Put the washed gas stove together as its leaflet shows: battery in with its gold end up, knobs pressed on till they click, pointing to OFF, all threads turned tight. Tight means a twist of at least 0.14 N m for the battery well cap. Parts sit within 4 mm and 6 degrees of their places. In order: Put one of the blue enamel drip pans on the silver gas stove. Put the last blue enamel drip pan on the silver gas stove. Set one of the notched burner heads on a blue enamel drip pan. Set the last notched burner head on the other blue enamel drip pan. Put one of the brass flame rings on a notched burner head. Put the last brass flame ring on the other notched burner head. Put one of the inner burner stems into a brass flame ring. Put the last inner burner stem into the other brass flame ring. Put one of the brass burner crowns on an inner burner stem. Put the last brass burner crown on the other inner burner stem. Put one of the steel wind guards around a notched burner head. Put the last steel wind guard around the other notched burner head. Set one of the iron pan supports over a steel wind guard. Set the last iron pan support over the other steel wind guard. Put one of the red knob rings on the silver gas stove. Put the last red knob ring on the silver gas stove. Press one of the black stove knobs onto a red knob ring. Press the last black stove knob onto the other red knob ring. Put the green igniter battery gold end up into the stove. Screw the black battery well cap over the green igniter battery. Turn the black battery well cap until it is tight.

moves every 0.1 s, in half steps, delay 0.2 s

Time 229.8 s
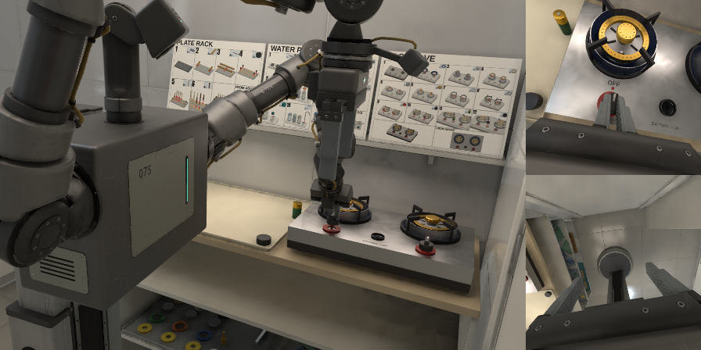C518 R529545395500600500467500406110e456476378 L561630555523584550591500458011e537521552

hold
hold
L500500500
L500504500
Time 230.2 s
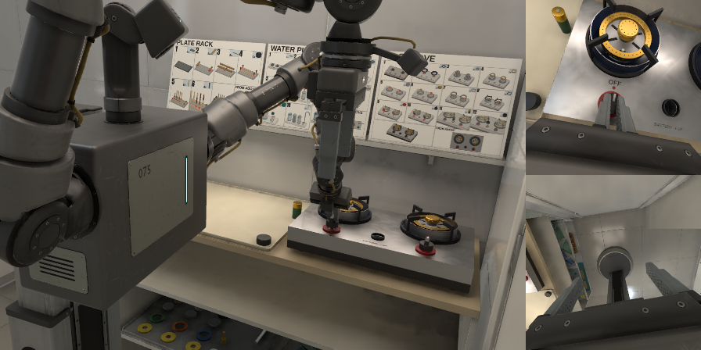C518 R529545395500600500467500406110e456476378 L561631555523584550591500458011e538521551

L500510500
L500516500
L500520500
L499524498
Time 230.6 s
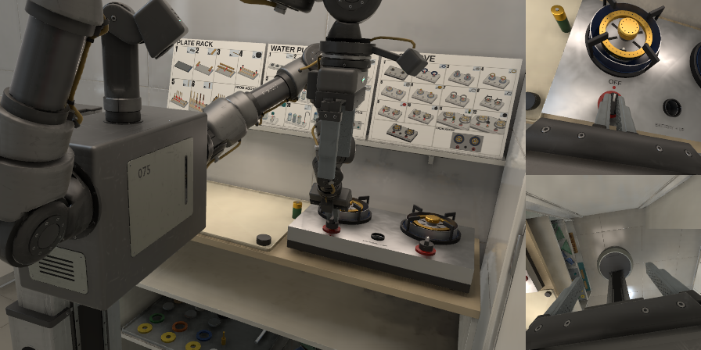C518 R529545395500600500467500406110e456476378 L561632555523584550591500458011e538522552

L500528500
L500522500
L500512500
L499504498
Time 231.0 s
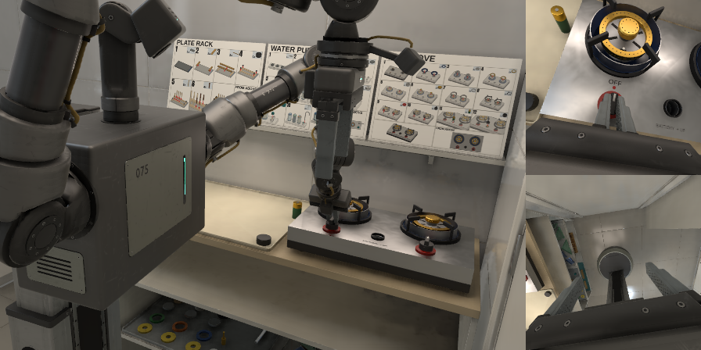C518 R528545394500600500467500406110e456475378 L561632555524583551591499458011e540523550

L499498498
L499496498
hold
hold
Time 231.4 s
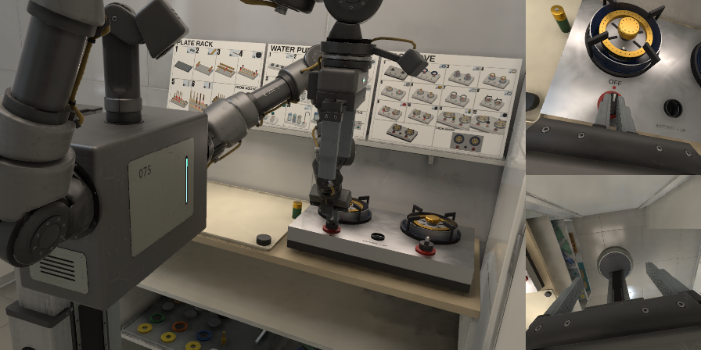C518 R529545395500600500467500406110e456476378 L561632555523583550591500458011e539522550

hold
L501494497498500501510
L501494497498500501509
hold
L499496498
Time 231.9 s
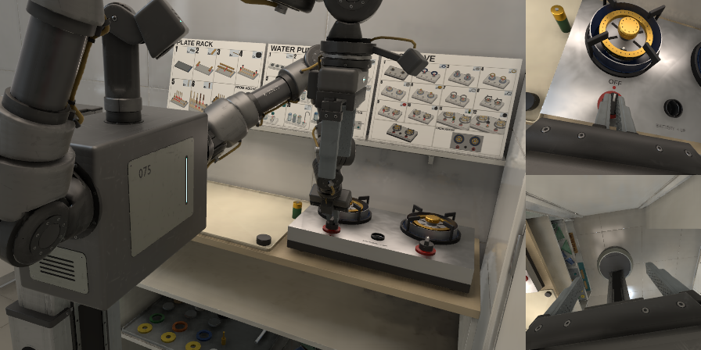C518 R529545395500600500467500406110e456476378 L561632555523583550591500458013e539522550

L497498499
L498484501
L499466505498498501524
L492444526496494500500
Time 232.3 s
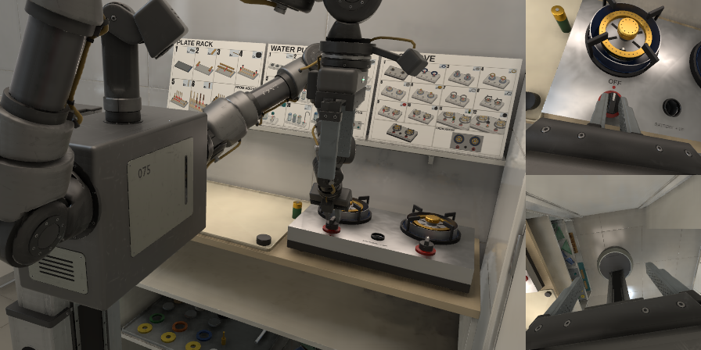C518 R529545394500600500467500406110e456476378 L561631555523584550591500458020e538522551

L482436552492486502500
L473450584487478505500
L466474607484472507500
L465494616482470506500
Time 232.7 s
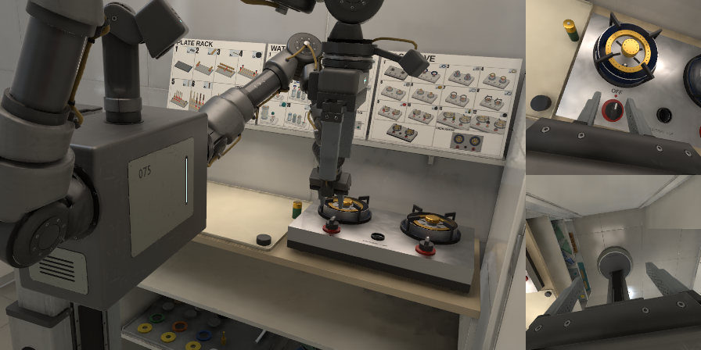C518 R529545394500600500467500406110e456476378 L558620564517586547594499466044e523515564

L464502619481468504500
L463504618481468504500e410524563
L464502615481468504500e425512542
L465508614482468501500e443510529
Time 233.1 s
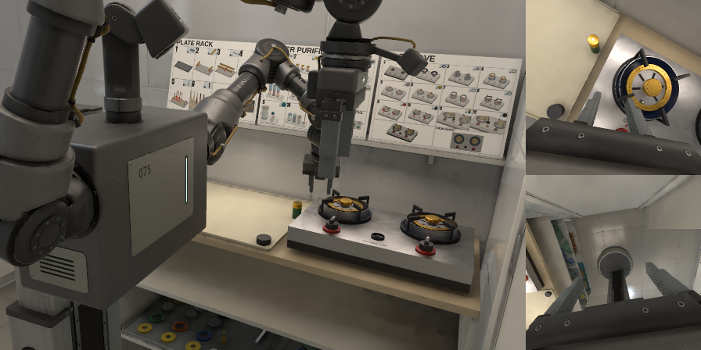C518 R529545395500600500467500406110e456476378 L552620583507592538599499483044e506520580

L468524607484470500500
L473554595486474499500
L477576583488478500500
L480572577488480500500
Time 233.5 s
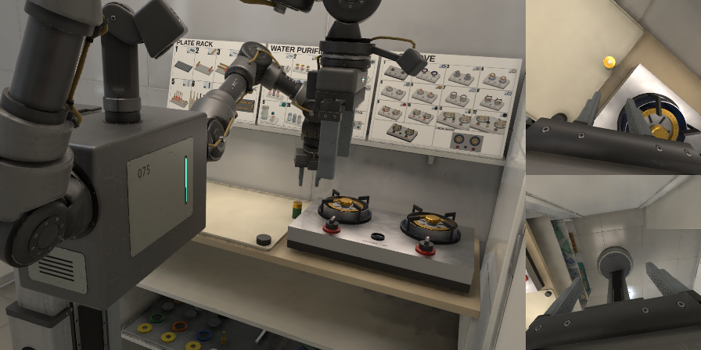C518 R528545394500600500467500406110e456476378 L545623605499596527600500504044e494524587

L479556575490480499500
L483540557492484498500
L488532535496490498500
L495520515
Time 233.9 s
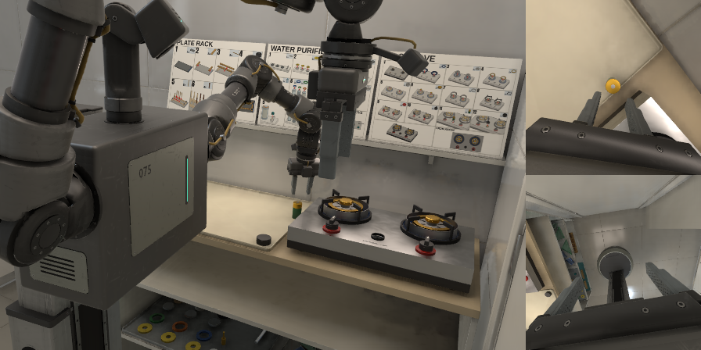C518 R529545395500600500467500406110e456476378 L541636620496598519598501518044e494533591

hold
L502500499500500500500
hold
hold
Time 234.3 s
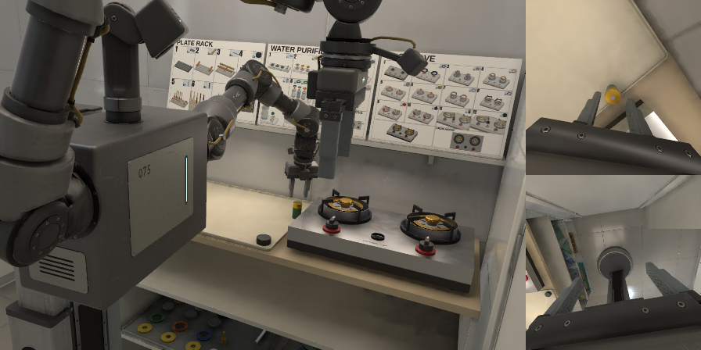C518 R529545395500600500467500406110e456476378 L540640623496598517598500521044e494537592

hold
L498514501
L497530499
L499540498
L500536500
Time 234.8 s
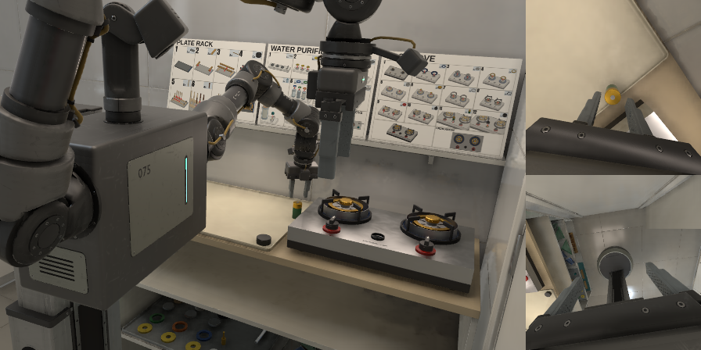C518 R529545395500600500467500406110e456476378 L540641623496598517598500521044e494537592

L500522500
hold
hold
L499498498500500500478
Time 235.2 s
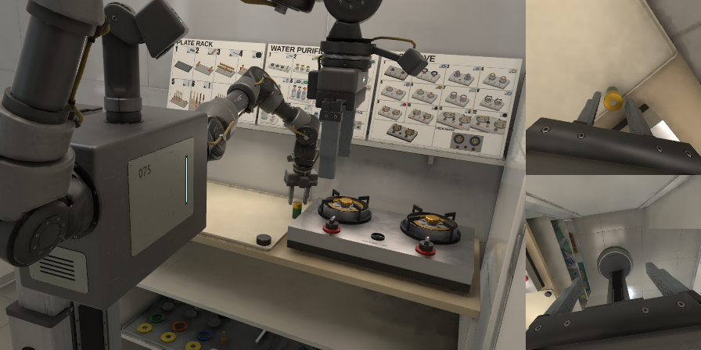C518 R529545395500600500467500406110e456476378 L540647623496598517598500521044e496541593

hold
L500500500
hold
hold
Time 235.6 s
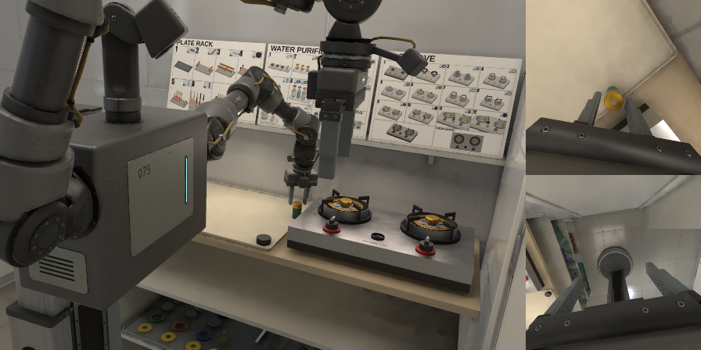C518 R529545395500600500467500406110e456476378 L540647623496598517598500521036e496541593

hold
L500498500502500499490
L501486497
L502468492
L506444471500504500500
L511428447500506500500
